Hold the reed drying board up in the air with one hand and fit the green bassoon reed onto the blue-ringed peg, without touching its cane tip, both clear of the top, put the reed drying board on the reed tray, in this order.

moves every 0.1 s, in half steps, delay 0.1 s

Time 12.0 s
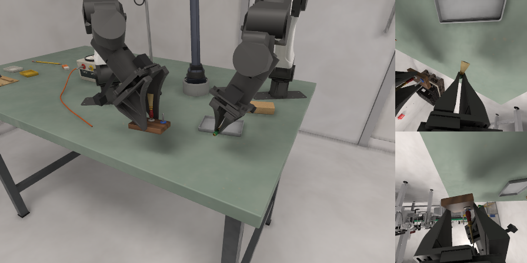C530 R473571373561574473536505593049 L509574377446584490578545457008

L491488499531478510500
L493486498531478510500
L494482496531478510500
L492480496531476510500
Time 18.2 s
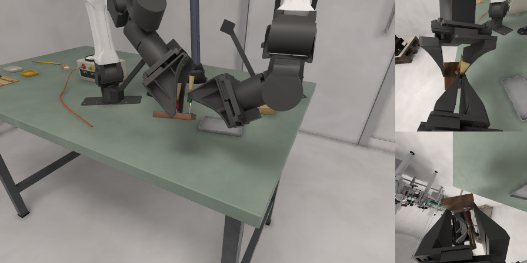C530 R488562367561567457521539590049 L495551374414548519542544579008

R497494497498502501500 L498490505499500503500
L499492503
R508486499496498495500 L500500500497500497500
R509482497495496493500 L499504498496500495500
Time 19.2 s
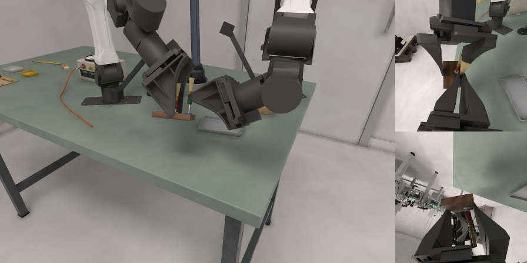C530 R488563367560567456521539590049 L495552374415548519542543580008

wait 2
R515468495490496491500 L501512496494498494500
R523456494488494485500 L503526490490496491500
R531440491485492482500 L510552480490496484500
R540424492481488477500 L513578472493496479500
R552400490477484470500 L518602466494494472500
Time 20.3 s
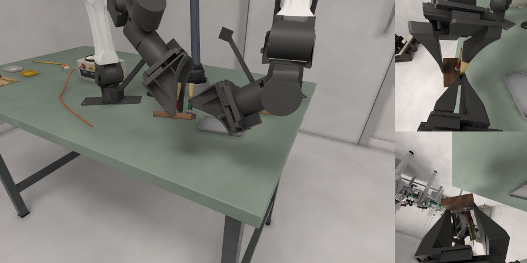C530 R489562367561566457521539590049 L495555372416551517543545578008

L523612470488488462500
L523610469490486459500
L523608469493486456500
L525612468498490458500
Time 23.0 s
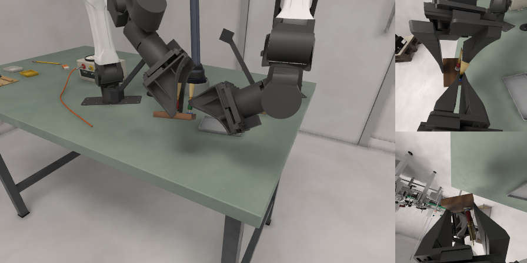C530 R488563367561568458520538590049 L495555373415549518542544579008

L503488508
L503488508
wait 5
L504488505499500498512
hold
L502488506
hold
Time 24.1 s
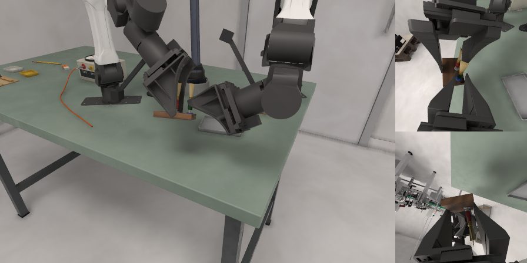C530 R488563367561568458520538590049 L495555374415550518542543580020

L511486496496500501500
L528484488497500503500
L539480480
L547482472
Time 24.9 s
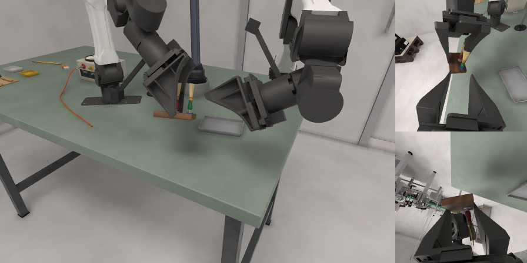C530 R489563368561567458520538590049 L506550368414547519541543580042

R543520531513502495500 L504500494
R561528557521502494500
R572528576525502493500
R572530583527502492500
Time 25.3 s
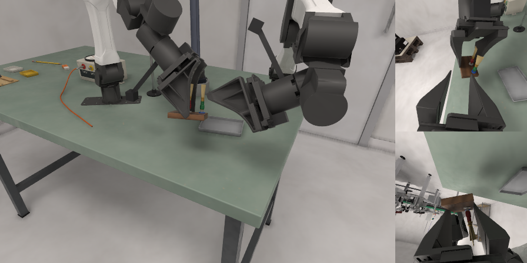C530 R498567378563570466522525594049 L506550368414547519541543580042

R570532590530504494500
R567534593528506496500
R563536592527506499500
R554538587525504499500
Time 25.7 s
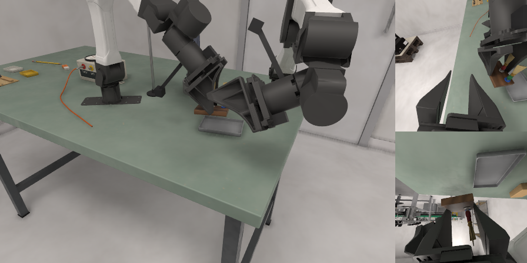C530 R511572395565573478526506596049 L506550368414547519541543580042

R543544572521504499500
R528552547515502499500
R513558525
R507556513
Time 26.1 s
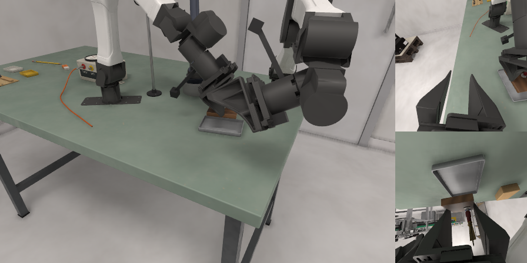C530 R517581406564575485527496596049 L506550368414547519541543580042

R505544507
hold
hold
R503506501
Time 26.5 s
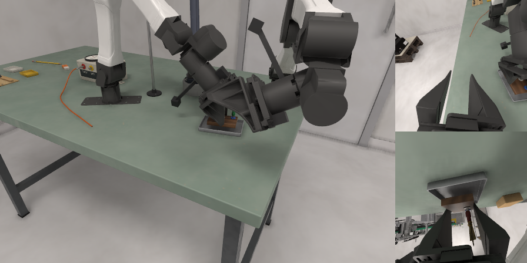C530 R517586406565575485527496596049 L506550368414547519541543580042

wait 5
R504510505504500501500
R505514509505500502500
R503520509506500504500
R502520506
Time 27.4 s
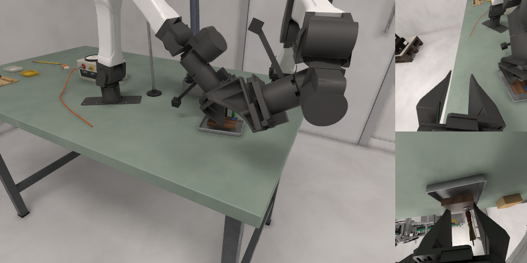C530 R517588407563576487527494596049 L506550368414547519541543580042

R503518503
R505514502
R503514503
R501512504
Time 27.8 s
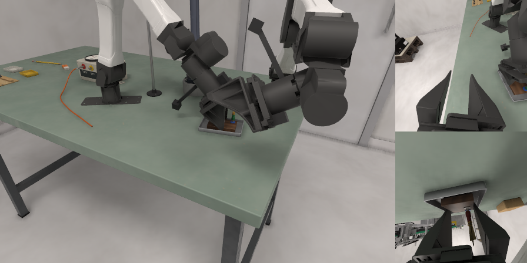C530 R518590407563576487527494596049 L506550368414547519541543580042

hold
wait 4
R498512505503500501510
hold
R498512507
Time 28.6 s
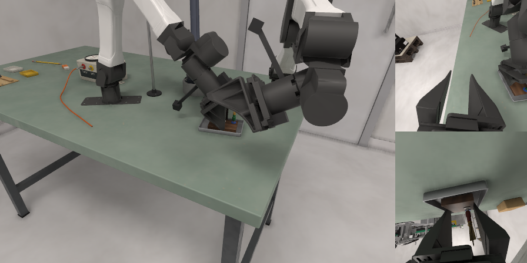C530 R518590407564576487527494596059 L506550368414547519541543580042

hold
R499496503
R501468497499500498500
R503446497498500494500
R501430497
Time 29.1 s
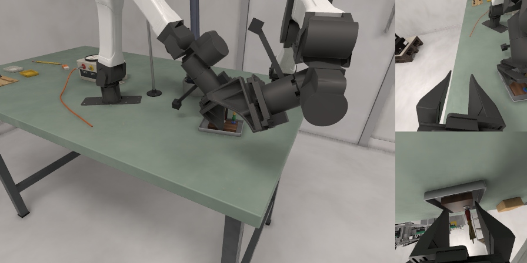C530 R517587407563576487527494596059 L506550368414547519541543580042

R497420499498498494516
R489406498
R482402498
R477406500
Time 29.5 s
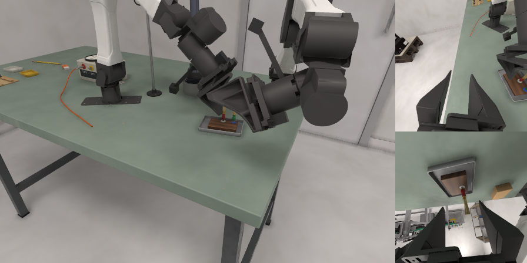C530 R515572407564575487527493596075 L506550368414547519541543580042

R478420504
R482436504
R491456503
R496472499497500497500
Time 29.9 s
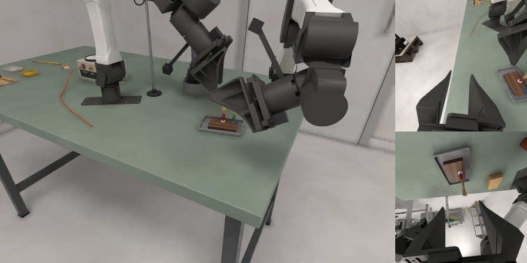C530 R511561408564576487527493596075 L506550368414547519541543580042

hold
hold
R499488498
hold
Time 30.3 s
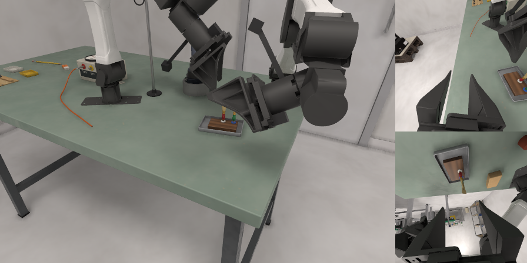C530 R511560408565575487527494596075 L506550368414547519541543580042

hold
hold
hold
hold
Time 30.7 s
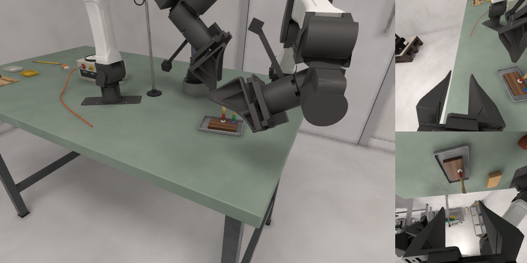C530 R511560408565575487527494596075 L506550368414547519541543580042

hold
hold
hold
hold
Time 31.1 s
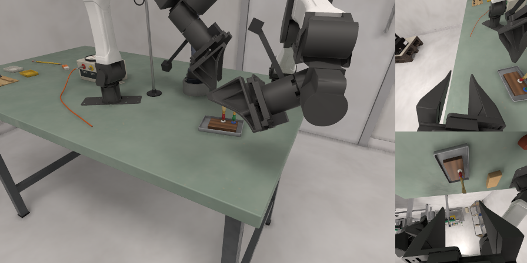C530 R511560408565575487527494596075 L506550368414547519541543580042

done
